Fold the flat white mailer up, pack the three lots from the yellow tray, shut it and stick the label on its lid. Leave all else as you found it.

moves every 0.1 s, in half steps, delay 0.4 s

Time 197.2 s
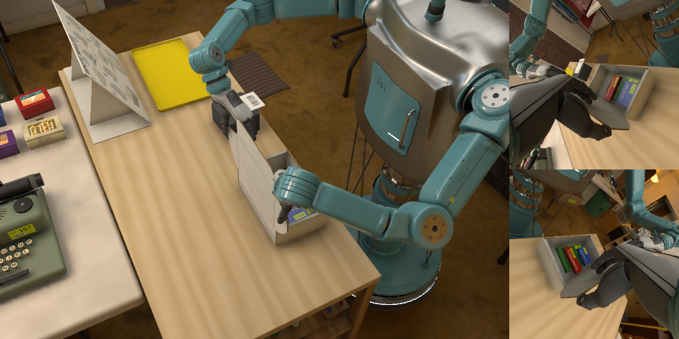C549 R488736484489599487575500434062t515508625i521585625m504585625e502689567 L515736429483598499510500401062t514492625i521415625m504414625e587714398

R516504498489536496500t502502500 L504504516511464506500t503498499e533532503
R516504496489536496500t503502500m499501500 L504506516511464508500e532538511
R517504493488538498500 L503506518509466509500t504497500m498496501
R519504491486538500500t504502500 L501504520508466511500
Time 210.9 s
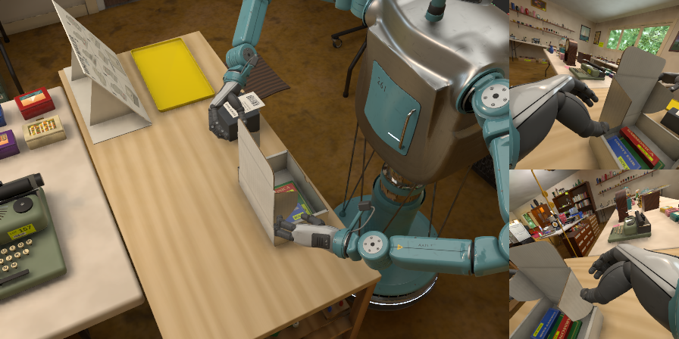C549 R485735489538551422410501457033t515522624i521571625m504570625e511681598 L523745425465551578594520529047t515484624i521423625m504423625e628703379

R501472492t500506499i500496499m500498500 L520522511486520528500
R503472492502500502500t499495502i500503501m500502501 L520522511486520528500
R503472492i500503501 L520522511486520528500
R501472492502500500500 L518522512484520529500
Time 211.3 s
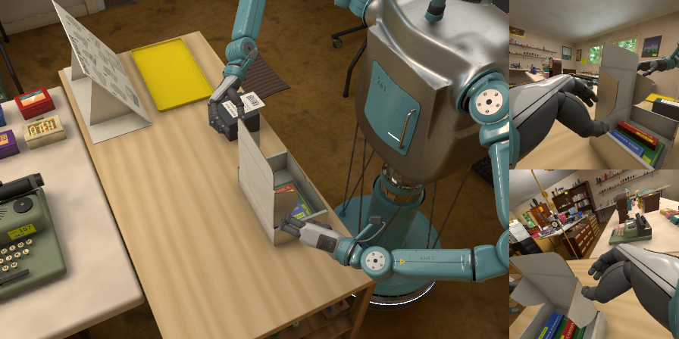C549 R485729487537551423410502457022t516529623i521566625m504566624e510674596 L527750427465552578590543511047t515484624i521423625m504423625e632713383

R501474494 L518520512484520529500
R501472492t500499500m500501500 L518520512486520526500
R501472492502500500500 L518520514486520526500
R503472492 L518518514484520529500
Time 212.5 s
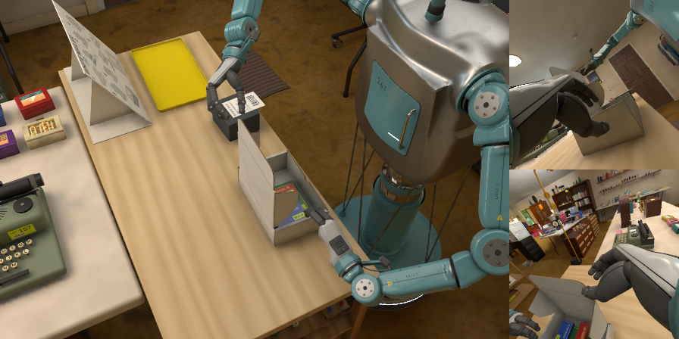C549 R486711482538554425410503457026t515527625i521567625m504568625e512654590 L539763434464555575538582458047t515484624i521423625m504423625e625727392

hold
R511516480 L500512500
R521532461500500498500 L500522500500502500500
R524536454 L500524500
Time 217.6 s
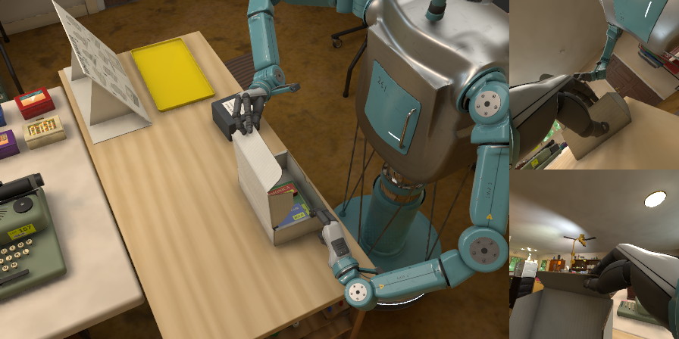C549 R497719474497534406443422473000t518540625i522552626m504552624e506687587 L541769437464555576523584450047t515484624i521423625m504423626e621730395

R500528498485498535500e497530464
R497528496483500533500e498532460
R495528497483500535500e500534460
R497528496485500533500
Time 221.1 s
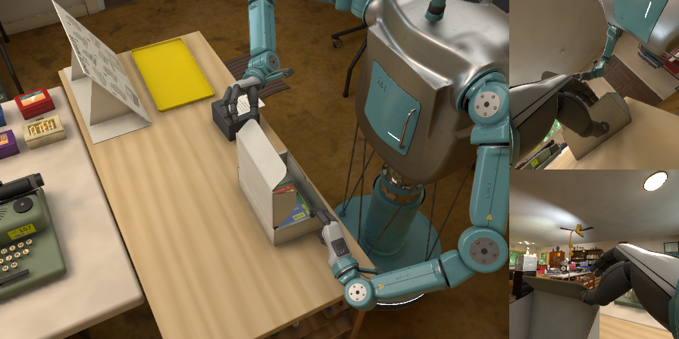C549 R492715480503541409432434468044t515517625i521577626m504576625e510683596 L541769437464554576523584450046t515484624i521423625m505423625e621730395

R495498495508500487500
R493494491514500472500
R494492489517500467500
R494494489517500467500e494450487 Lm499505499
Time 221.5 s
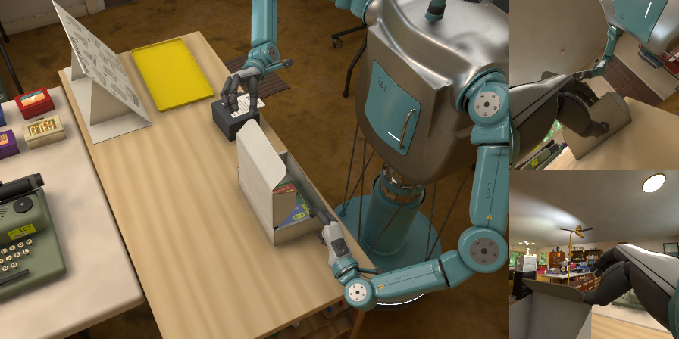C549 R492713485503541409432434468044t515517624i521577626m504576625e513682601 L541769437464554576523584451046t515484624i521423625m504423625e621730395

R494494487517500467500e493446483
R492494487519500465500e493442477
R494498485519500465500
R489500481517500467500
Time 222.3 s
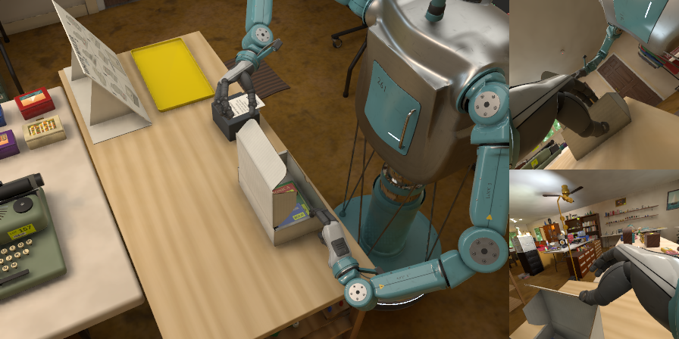C549 R491711481524554419413475458044t515517624i521577626m504576625e511666595 L541769437464554576523584451047t515484624i521422625m503422625e621730395

R494516475518500469500
R497518478518500469500
R499518482517500467500e492496461
R502520484517500467500e489510467
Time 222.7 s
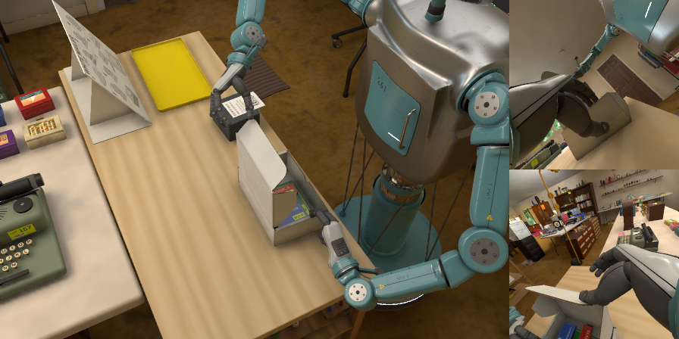C549 R489713476538556426410503456044t515517624i521577626m504576625e510653583 L541769437464555576523584450047t515484624i521422625m504422625e621730395

R502520486517502467500e488518471
R504520485519500467500e486526474
R504520485517500467500e486530476
R504518487516500469500e486532474
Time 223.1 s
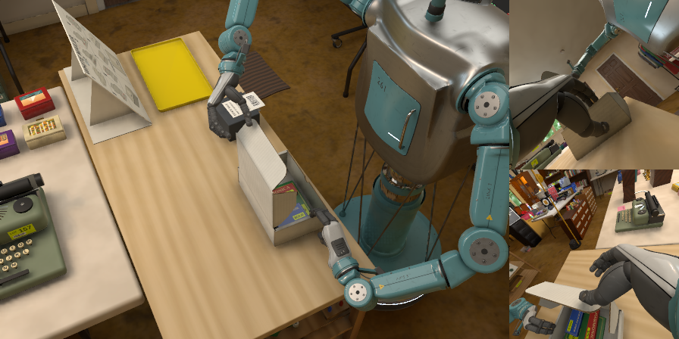C549 R489716472552553433415531458044t515517624i521577626m504576625e508650573 L541769436464555576523584450047t515484624i521423625m504422625e621730395

R503512492509500480500e492522485
Re497508496
Lm499506500
hold
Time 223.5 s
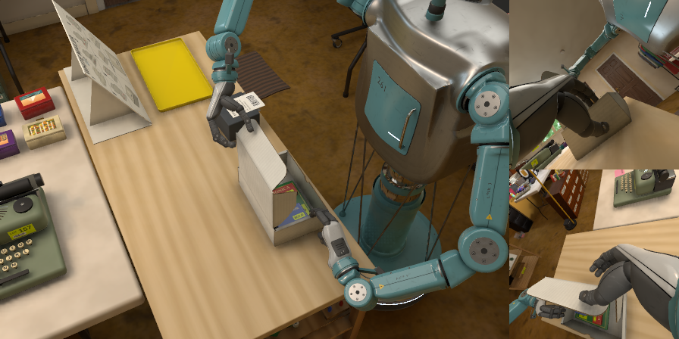C549 R491720469564547440425556464044t515517624i521577626m504576625e505655568 L541769437464555576523584450047t515484624i521423625m504422625e621730395

R502502500500500502500
R529510504496500515500e505490520
R559518505488500526500e511472521
R567518504484500531500
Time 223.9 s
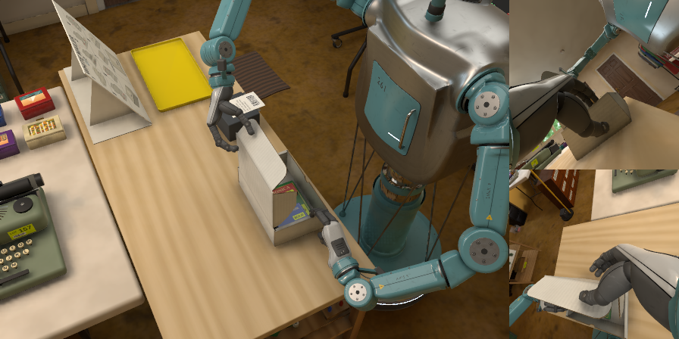C549 R491721468568544442431564467044t515517624i521577626m504576625e504658566 L541769437464555576523584450047t515484624i521423625m504422625e621730395

R559514503484500531500 Lm501506499
R540508500485498524500e515462480
R522506501490500518500e505490493
R512510500496500513500e499500496
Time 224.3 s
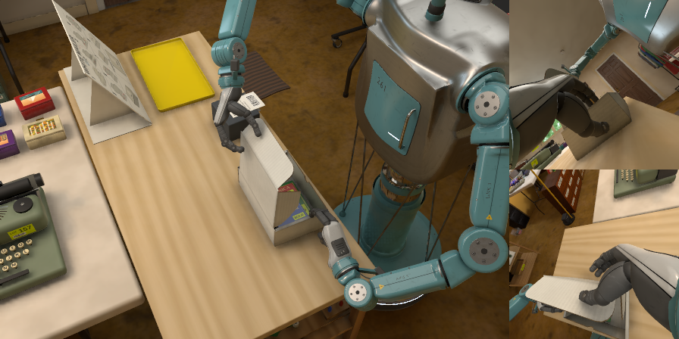C549 R497723468564548440424555464044t515517624i521577626m504576625e505655568 L541769437464555576523584450047t515484624i521423625m503422626e621730395

R514508500496500513500e499502494
R516506498494500513500e498504498 Lm500506499
R522508499491500520500e496508499 Lm500506498
R532512497486500528500e491518493 Li499509499
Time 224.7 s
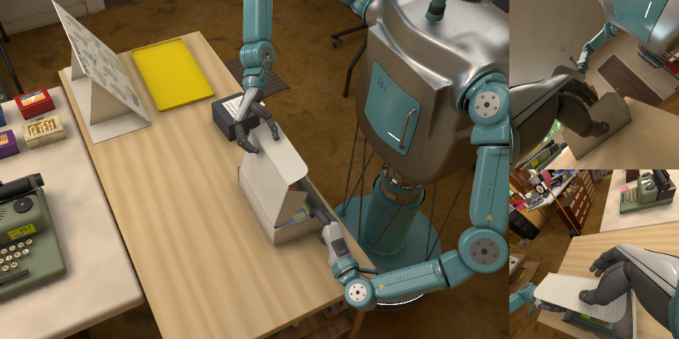C549 R506725469554553435416536460044t516518624i521577626m504576625e508647565 L541769437464554576523584451047t515484624i521423625m504422626e621730395

R540514498485500533500t498500500e488524488
R542514498483500535500 Lm500506499
R548524495483500535500
R555538492482498531500e476578461
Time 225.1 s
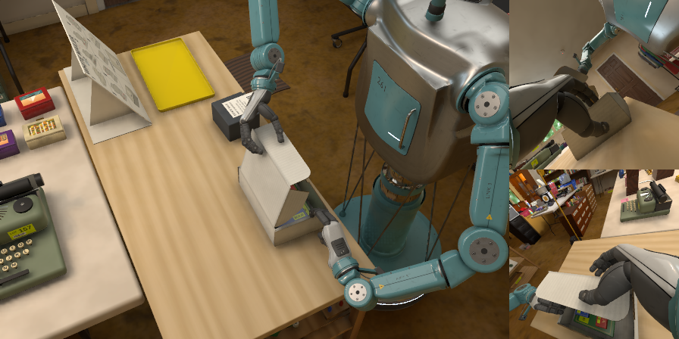C549 R510727469548556432412524458044t516517624i521577626m504576625e508647565 L541769437464554576523584451047t515484624i521423625m504423625e621730395

R557546490484498531500e472610474
R555548490484500531500e479628479 Lm500506500
R543544490482500531500e488626488
R525536490483500533500e498616500 Li500509499
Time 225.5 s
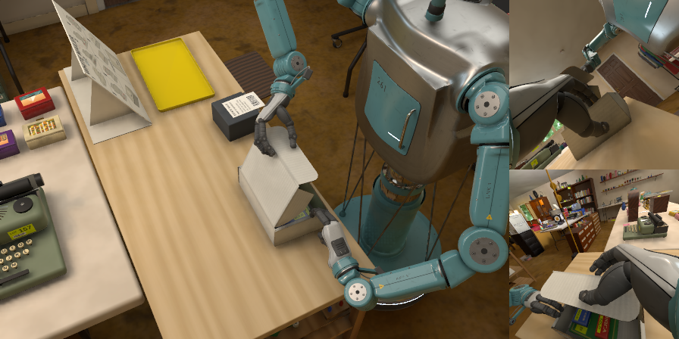C549 R518730468533558425410497457044t516517625i521577626m504576625e505654560 L541769437464555576523584450046t515484624i521423625m504423625e621730395

R511530490483500533500e505600507
R504530489482500531500t498501499e511588506
R496536486486500526500e515576506
R485544482490500518500e515564508
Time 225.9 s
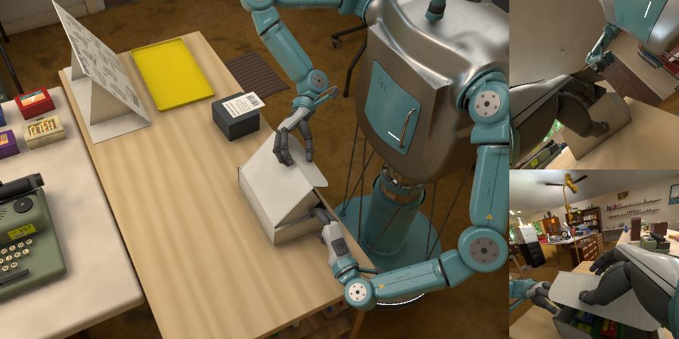C549 R529739466520555419414471458045t515517625i521577626m504577625e501678555 L541769437464555576523584450047t515484624i521423625m504422625e621730395

R484540486e511546506 Li500508499
R491526493500500502500t499503500i499496500m499497500e505522503
Rt500509499i499492499m499494499e502510502
Rt500516498i499487498m499492498 Li501508499
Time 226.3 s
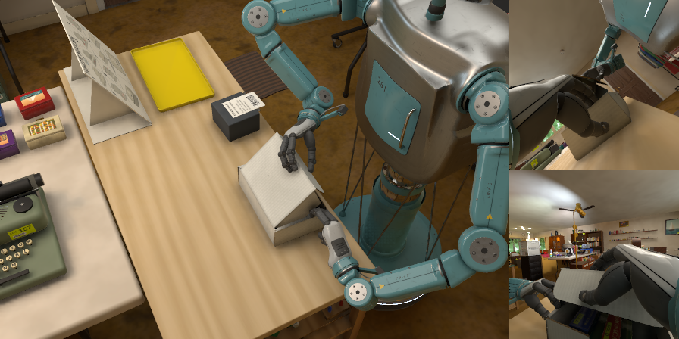C549 R530745464508549413423448463045t516518624i521577626m504579625e503696557 L541769437464555576523584450046t515484624i521423625m504423625e621729395

Rt500516497i499486497m500491498 Lm500505499
Rt500512498i499488498m500493499
Rt499503500i500492499m500495500 Lm499504499
Rt498500500i500494499m499496500
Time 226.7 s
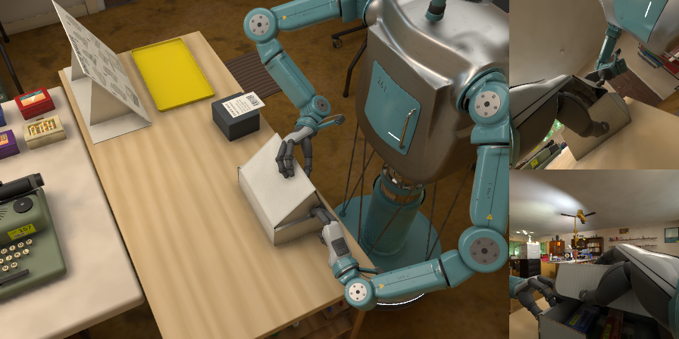C549 R528748463506547412425444465045t516519624i521578626m505581626e504701558 L541769437464555576523584450046t515484624i521423625m504423625e621730395

Rt498497501i500496500m499497500 L502510498
Rt498496501i499497500 L501506496
Rt498495501i499497500m499497500 L501504494
Ri499497500m499497500 L503504490i499508499
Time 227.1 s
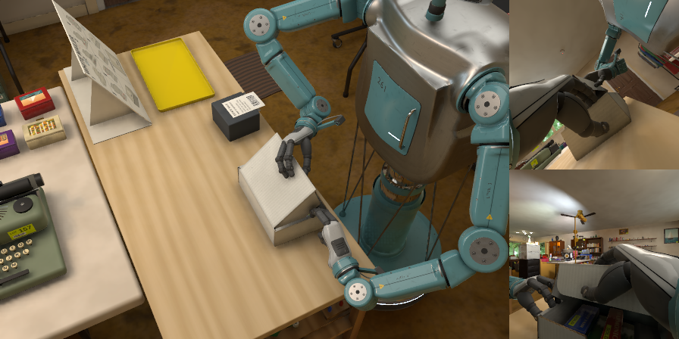C549 R528748462505547412425443465037t517526623i521576625m505580625e504701558 L541769437464555576523584450046t515484624i522423625m504423625e621730395

Rt497497500i500498500 L504506489m500503500
L504510489
Rt498500500m500499500 L501512496i500506500
Li500505500
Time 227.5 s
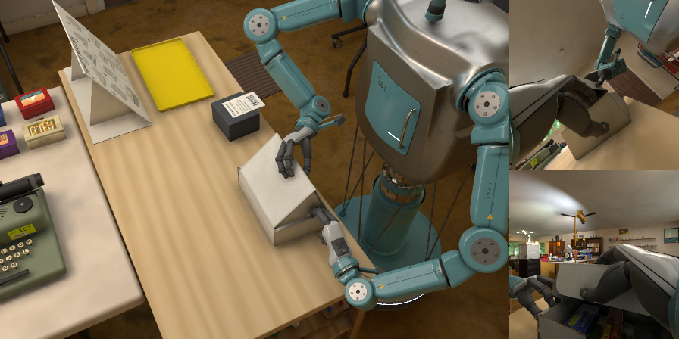C549 R528748463505547412425443465042t517522624i522577626m505581626e504701558 L541768437465555575523583450046t515484624i522423625m504424625e621729395

hold
hold
R500520498497500507500e509526505 L500510500i500505499
R506536499494500511500e518550512
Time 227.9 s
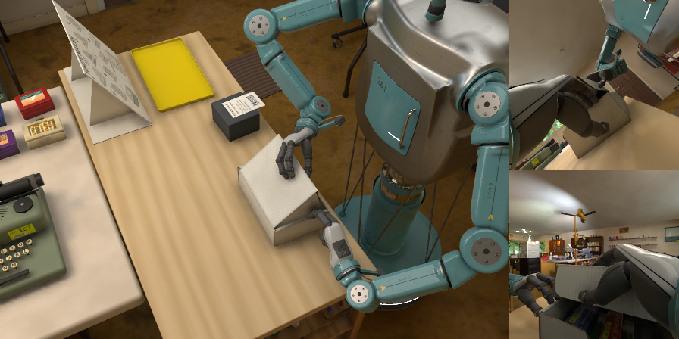C549 R528749463506548412425444464045t516517625i522576626m504580626e504702558 L542768435464555575523583450046t515484624i521425625m504422626e622729394

R508540503493500509500e523556517 Lm500506498
R508534503497498507500t499504499i499498499m500498499e519546517 Li500504499
R504522499t500506499i499497499m500497499e512526512
Rt500510498i500496499m500495499
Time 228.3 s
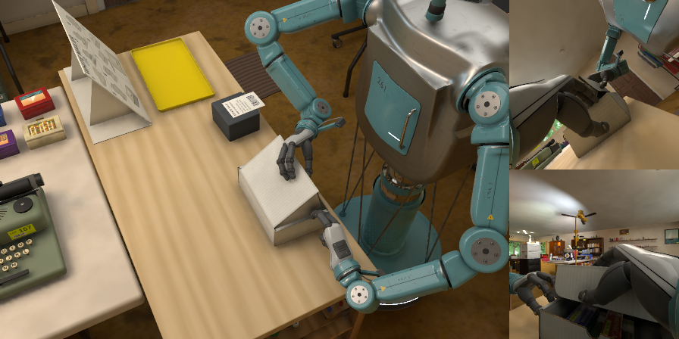C549 R529751463505547412427442465046t516517625i522576626m504580626e505704558 L542769435464555576523584450046t515484624i521424626m504422626e621729395

R496504499t501514498i500494500m499494500 Li500504500
Rt501516497i500493499m499493499 Lm500507499
Rt500513498 Li500503500
Rt500507499i500496499m500495499
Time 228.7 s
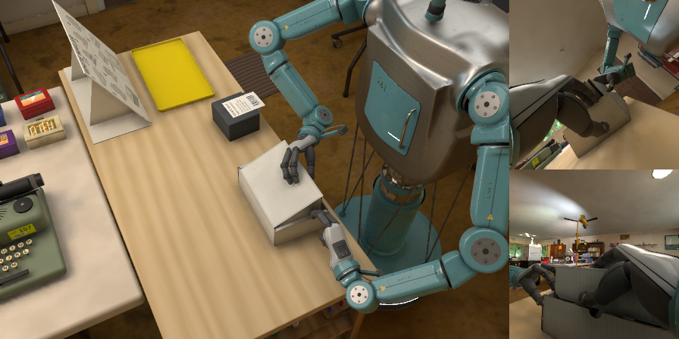C549 R531756463503545411429438466046t515516624i521575625m505581625e508713561 L542769435464555576523584450047t515484624i521424625m504421625e622729395

Rt500503500i500498500m500496500
Rt500501500i499500500m500497500 Lm500508499
R498506498501500496500t499500500i500501500m499498500 Lm500509498
R496506499508502485500t499500500i500501500e502502514 Li500503500
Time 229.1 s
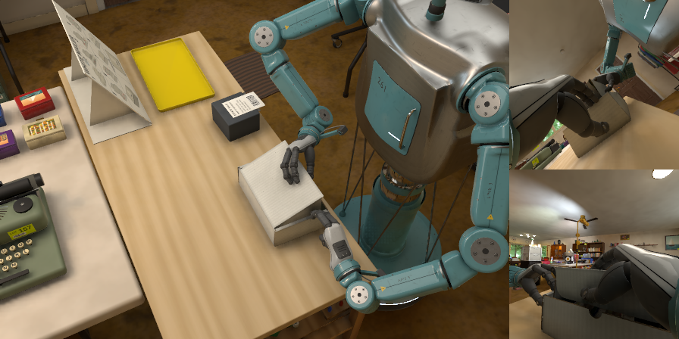C549 R531756463503545411430438466037t515523624i521572625m505579625e509713561 L542769435464555576523584450047t515484624i521424625m504421625e621729395

R500506500511502478500t499500500i500501500e503506524
R515506508503500493500t500502500m499498500 Li500502500
R528510514495498509500t501503500i500501500e519534517 Lm501509498
R528516514494498513500e525542519 Lm501510498
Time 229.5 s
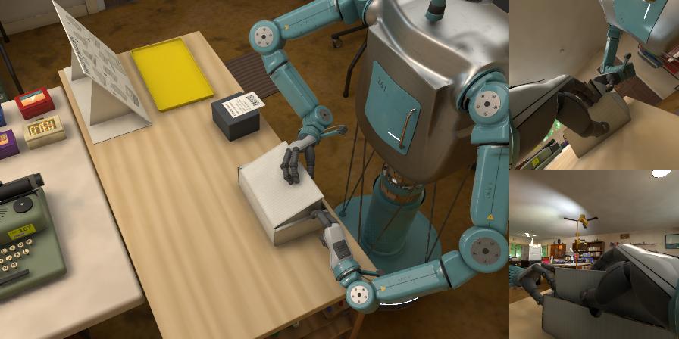C549 R531756464504546411428440466041t515519624i521572625m505579625e509713562 L542769435464555576523584450047t515484624i521424625m504421626e621729395

R522526511495500509500t500499500i500503500m500494499
R511534506497500505500t500498500m500493499
R504536501m500493499 Li499501500
R500534500m500493499 Lm500511498
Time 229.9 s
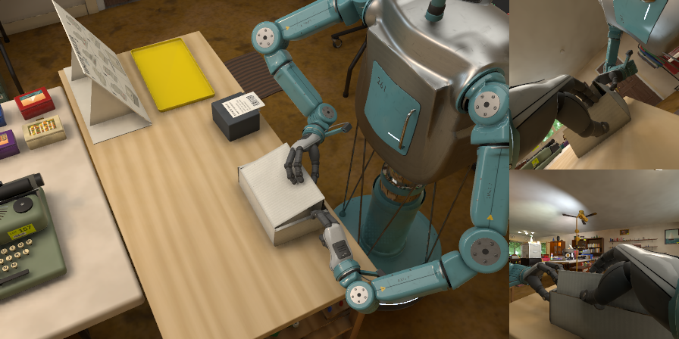C549 R534757465505547412426442465044t515519624i521573625m504582626e511716566 L542769435464555576523584450047t515484624i521424625m504421625e621729395

R500528500
R500516500m500495499 Lm500511497
Lm500511497
hold
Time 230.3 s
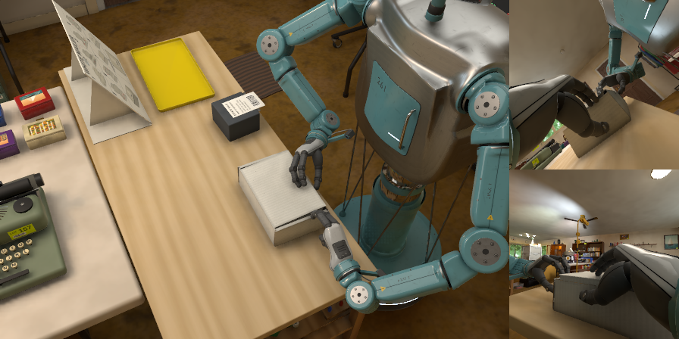C549 R537764467503545411429438467044t515518624i521576625m504578625e514723566 L542769435464555576523584450047t515484624i521424625m504421625e622729395

Li500500499m500511497
R500502500 L502506500
R499480508 L501494496i500499500m500512497
R495458521e483470525 L505480491
R484450541m500500501e485462551 L508468485m501507499
R472458559m500503501e496464581 L509464480m500494502
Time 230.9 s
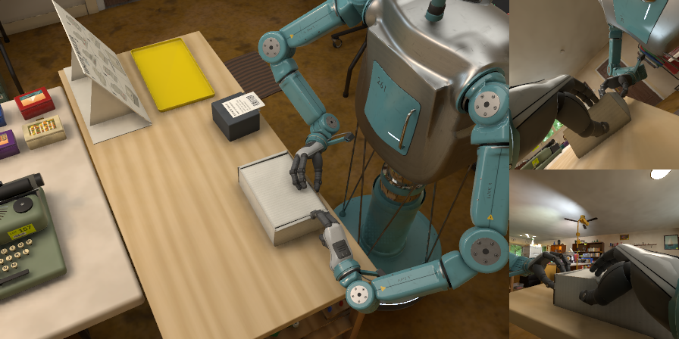C549 R537766467503544410429437467044t515518624i521576625m505577625e516724566 L542769435464555576523584450046t515484624i521424625m504422625e622729395

R462468572 L512464472m500491502
R459476579m500502500e512456597 L517464465m500492501
R457480581e522454598 L519466461
R460482575m500501500 L517470465
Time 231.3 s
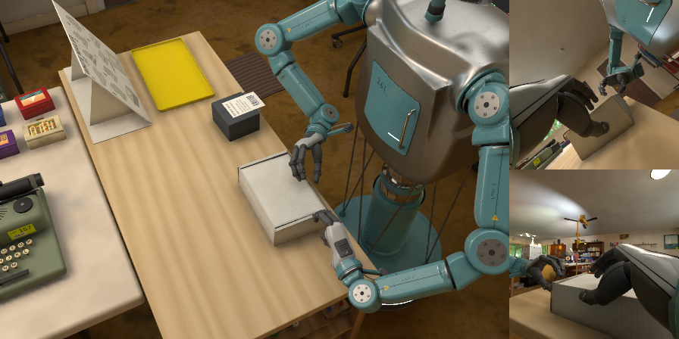C549 R536759471503545411429438466042t515518624i521576625m504573625e513719572 L543765433465556575524583449041t515484624i521423625m504433623e624727392

R476490544 L509482480
R492496513
hold
hold
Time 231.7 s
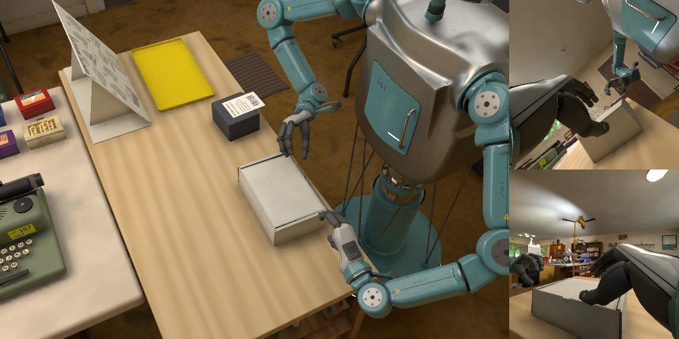C549 R527753488503545411429438466043t515518624i521576625m504576625e516710593 L546757426465556575524583449046t515484624i521423625m504424625e628721388

R487508548503502504500t500504500i500497500m500496500e524486543
R472516599507504507500t500505500i500496500m500495500
R467520622507504509500t500504500i500496500
R469520618507504509500t500507499i500496500
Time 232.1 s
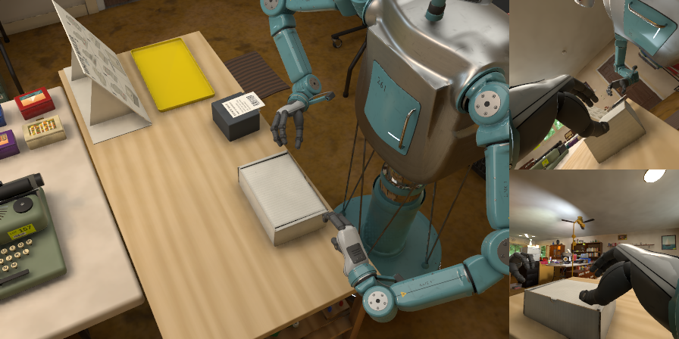C549 R524752494503545411429438466044t515518624i521576625m504576625e518706599 L547755424465556575524583449046t515484624i521423625m504423625e629720387

R468520616507504507500t500501500i500499500
R467520618507504507500
R467520618507504507500
R469520618507504509500
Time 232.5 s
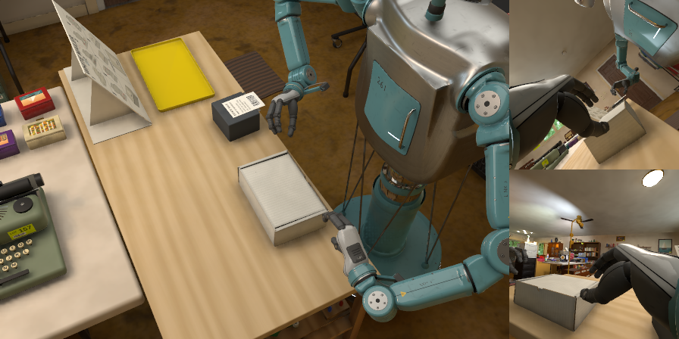C549 R520754511499548413431436465036t515522625i521573625m504572625e526700612 L547755424465556575524583449046t515484624i521423625m504423625e629720387

R468520616507504509500t500499500
R470518610507504507500
R480510568
R493504523502502502500
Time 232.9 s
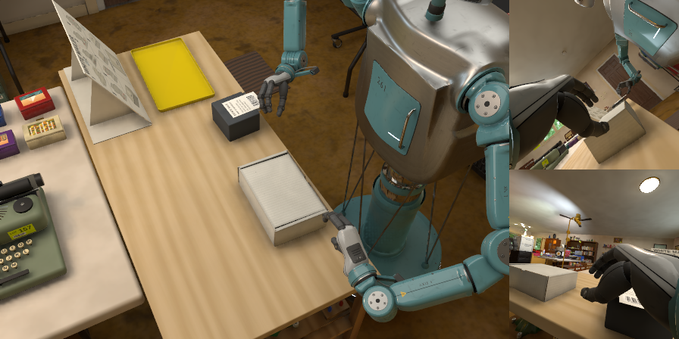C549 R513759537494553416434435464033t515523624i521571625m504571625e536691622 L547755424465556575524583449046t515484624i521423625m504423625e629720387

hold
hold
R484500488
R467500479
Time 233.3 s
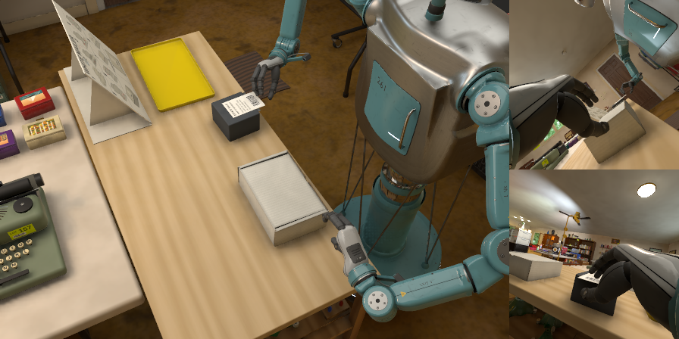C549 R507762558489556418436433462034t515522624i521572625m504571625e540687626 L547755424465556575524583449046t515484624i521423625m504423625e629720387

R462500473
R464498477
R478500487
hold
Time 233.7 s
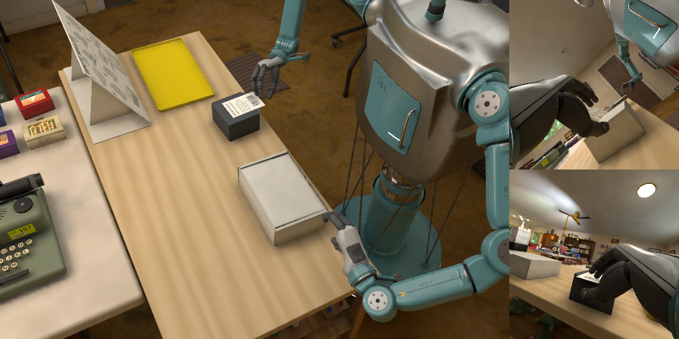C549 R506762558488557419436433462034t515522624i521572625m504571625e540688625 L547755424465556575524583449046t515484624i521423625m504423625e629720387

hold
hold
hold
hold
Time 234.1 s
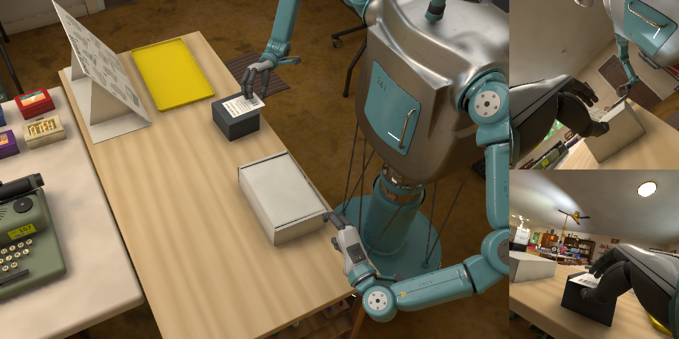C549 R499762553489557419436433462034t515522624i521572625m504571625e537689623 L547755424465556575524583449046t515484624i521423625m504423625e629720387

R502498502
hold
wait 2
Rt500505500i500496500m500495500
hold
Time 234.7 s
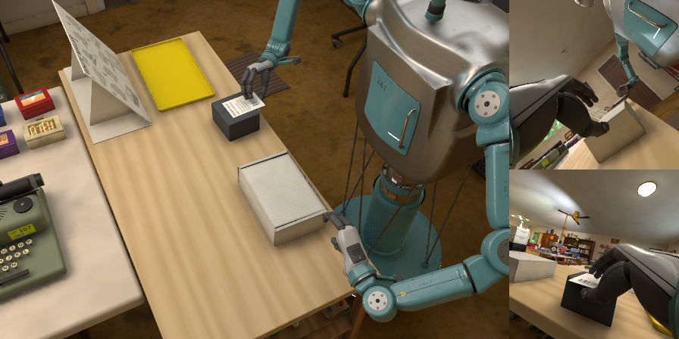C549 R499762553488557419436433462034t515522624i521572625m504571625e537689624 L547755424465556575524583449046t515484624i521423625m504423625e629720387

Rt500505500i500496500m500495500
Rt500504500i500496500m500495500
Rt500504500i500496500m500495500
Rt500504500i500496500m500495500
Rt500504500i500496500m500495500
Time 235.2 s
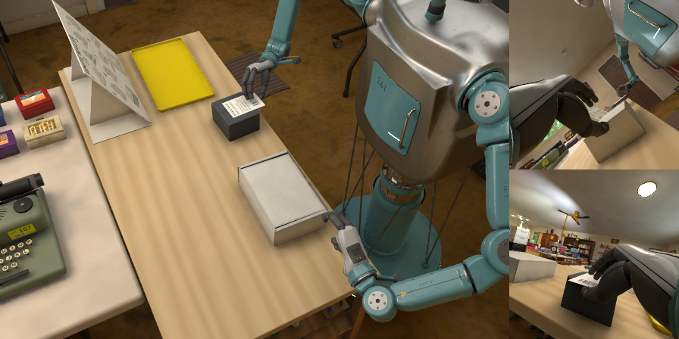C549 R499762553488557419436433462026t515526624i521568625m504567625e538689624 L547755424465556575524583449046t515484624i521423625m504423625e629720387

Rt500504500i500496500m500495500
Rt500504500i500496500m500499500
Rt500505500i500496500m500500499
Rt500505500i500496500
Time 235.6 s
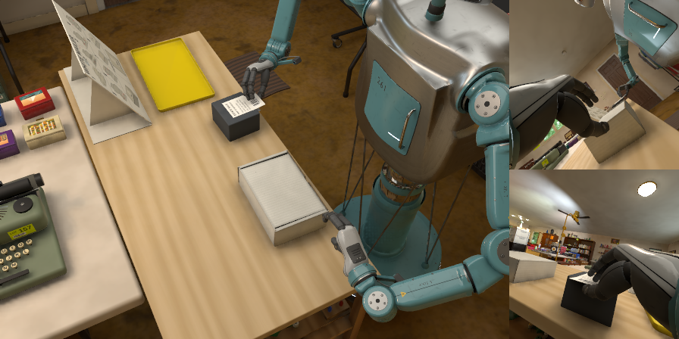C549 R499762553488557419436433462016t515531624i521563625m504561625e538689624 L547755424465556575524583449046t515484624i521423625m504423625e629720387

R500502500t500505500i500496500
Rt500505500i500495500
Rt500505500i500495500
Ri500495500
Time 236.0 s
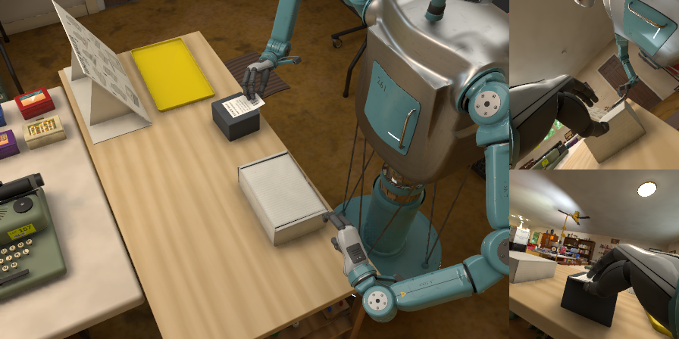C549 R499762553488557419436433462009t515536625i521559625m504561626e538689624 L547755424465556575524583449046t515484624i521423625m504423625e629720387

Rt501512495i500493497m500496498
Rt502523489i499486492m500491496
Rt504531483i498479489m501488495
Rt503528485i498479489
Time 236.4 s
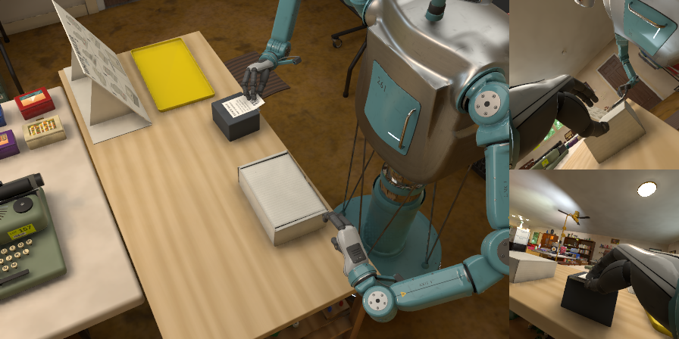C549 R499762553488557419436433462002t516541625i521554626m504561625e537689624 L547755424465556575524583449046t515484624i521423625m504423625e629720387

Ri498478489 L500500500
hold
Rt504526486
hold
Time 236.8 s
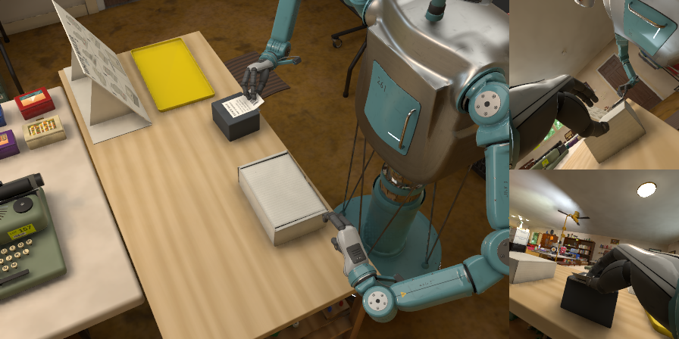C549 R499762553488556418436433463000t516545623i521554625m504560625e537689624 L547755424465556575524583449046t515484624i521423625m504423625e629720387

R503492504499500504500
R509472507492500513500
R514454510487500522500
R516448510486500526500t504520490i499482491m499495497
R515450508484498527500t503517492i500484492m499496498
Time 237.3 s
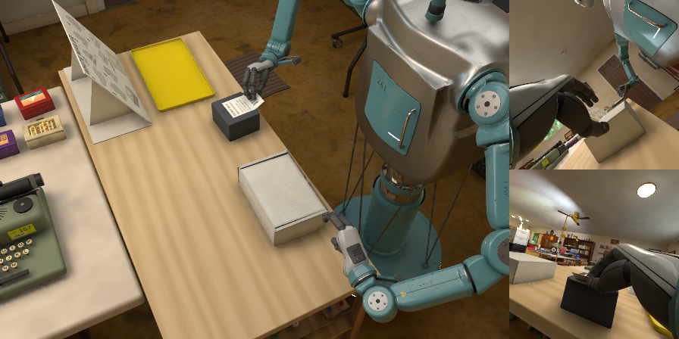C549 R499761553488556418437432463000t515545623i520554625m505559624e537689624 L547755424465556575524583449046t515484624i521423625m504423625e629720387

R513452508484498527500t503520490i498482491m500494497
R513454508484500527500t504524488i494483491m500492496
R515454508484500527500t505523489i495484492
R511464506487500520500t506523488i497482491
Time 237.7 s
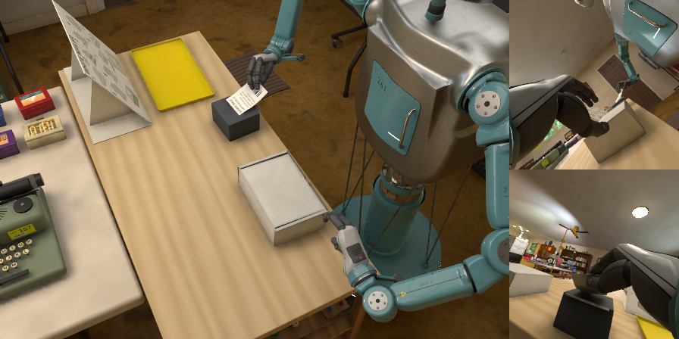C549 R501752555479546414449420469000t516546623i524553625m504558624e540687625 L547755424465556575524583449046t515484624i521423625m504423625e629720387

R505484503t506517492i497486493m501494497
hold
R500500500498498500500
hold
